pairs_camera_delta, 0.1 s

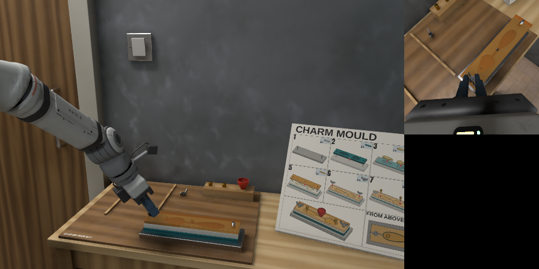R -130 194 855, 41 76 50, 55 23 -80, 14. Base. Camera 498, 0 -96 -28

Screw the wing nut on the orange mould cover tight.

position x=+0 y=+0 z=+0 rotation rx=-0.5 ry=+10.2 rz=+2.8 grip=-6
